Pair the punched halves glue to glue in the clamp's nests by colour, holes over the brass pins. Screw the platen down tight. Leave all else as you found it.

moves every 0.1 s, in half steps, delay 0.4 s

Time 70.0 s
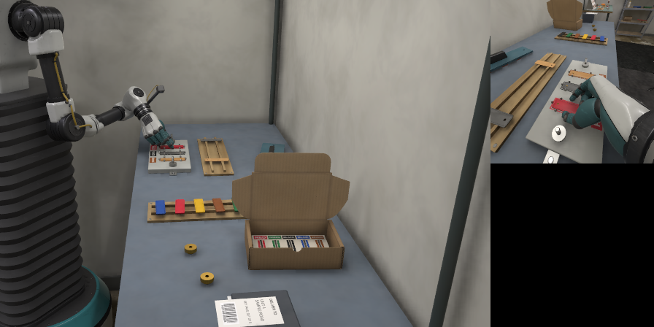C522 R435656682558581508517497402015t518526624i515569625m507544568r490541561l478540554e353629640

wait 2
R504476503
R514454508501500502500i500501500
R547458527499500507500t499498500m500500502r500500502l500500502
R576482543498500513500t499499499i500503500m500499504r500499503
R594496555498500513500t498500499m500499505l500500503
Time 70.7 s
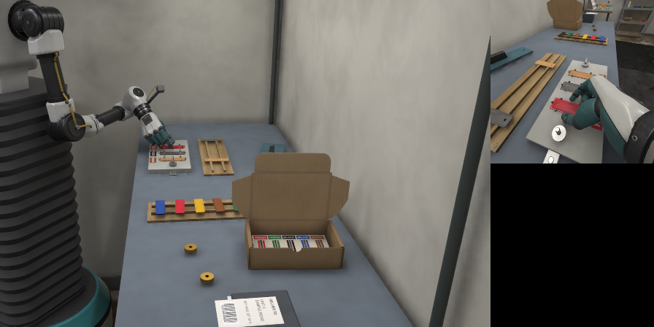C522 R435656682558581508517497402018t518523625i515569625m507544568r490541561l478540554e353629640

R597498556498500513500t498500499i499503500r500499503
R594498555499500514500m499500503r500500502
R593496554499500514500t500499500r500500502l500500501
R584496549500500512500t500499500i500501500
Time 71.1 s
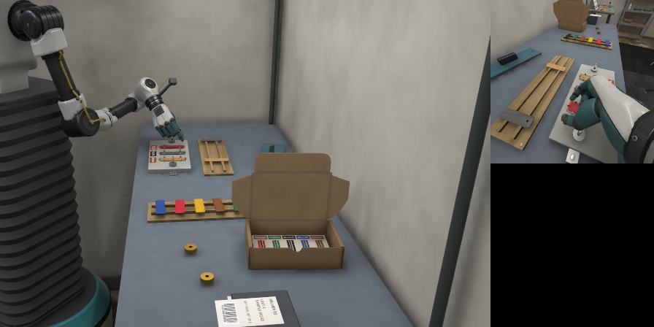C522 R448650690553585507517497402021t516521624i515571625m507543571r490541563l478540557e368626650

R575498545499500510500l501500501
R552498533499498507500
R527496515500498504500l501499501
R505496502
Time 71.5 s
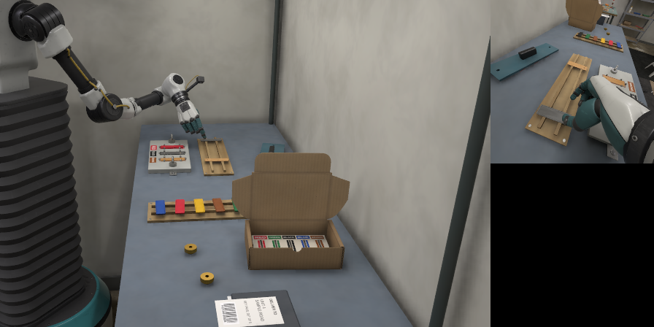C522 R466650701545589506517498402022t515521624i515573625m506543574r490540565l478540558e379619664

hold
hold
R495498498
hold
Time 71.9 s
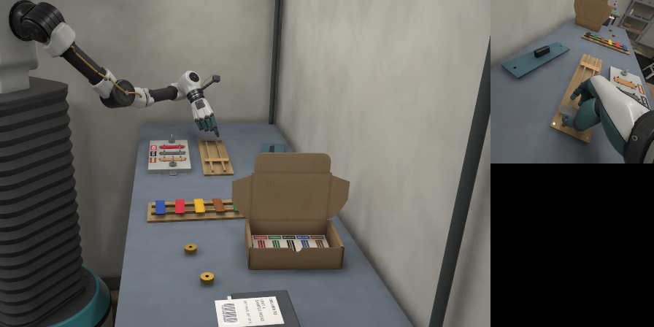C522 R476651707540591505518498402023t515520624i515573625m506543574r490540566l479539559e388609677

hold
hold
hold
hold
R495496496
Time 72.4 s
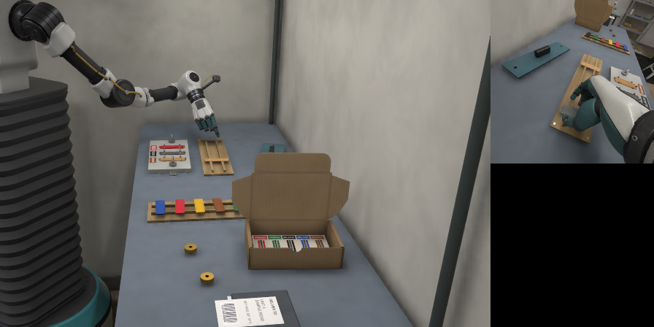C522 R476651707540591505518498402023t515520624i515573625m506543574r490540566l479539559e388609677

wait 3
R501506497497502504500
R507516496498502508500
R509522495497502511500
R506520494498502508500
R500516496
R493512495
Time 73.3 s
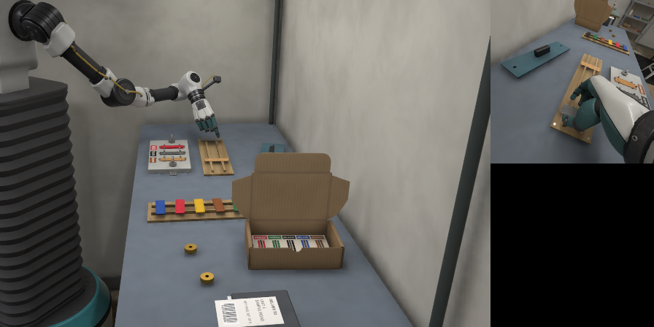C522 R477653707538592504517497402023t515520624i515573625m506543574r490540566l479539559e389607679

R490506494
R493500495
hold
hold
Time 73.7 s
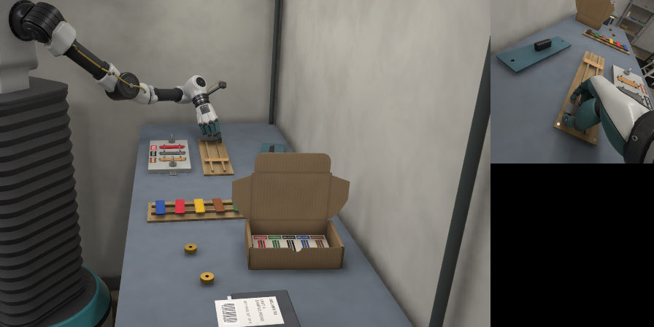C522 R478657707534594503516497401023t515520624i515573625m506543574r490540566l479539559e390603682

hold
R494496494t499499501
R494494494t499504501i500495500
Rt500511500i500489500
Rt500511500i500489500
Rt500506499i500496499m500500499
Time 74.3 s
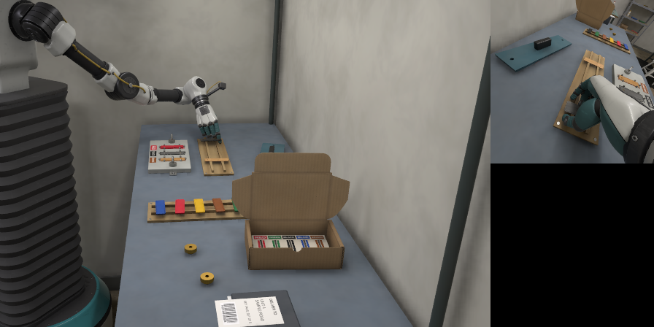C522 R478657707534594503517497401022t515521624i515573625m506543574r490540566l479539559e390603682

Rt500507498i501494498m500500497r500500497l500500498
R493496495t500508498
Rt500506499m500500497r500500497l501500497
Rt500503499i500497499m500500497r500500497
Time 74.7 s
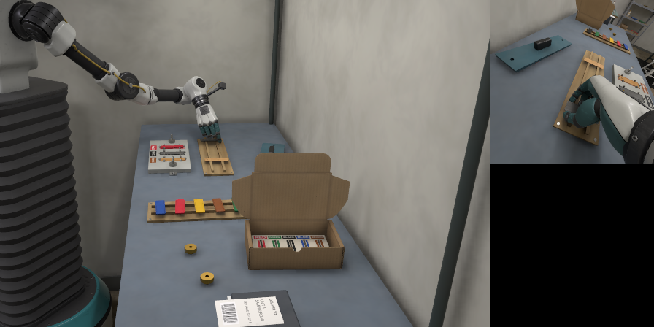C522 R478657707534594503517497401011t515528625i515566626m506543574r490540566l479539559e390603682

Rm500500497l500501498
Rr500501498
Rl500501499
hold
R494486494502500492500
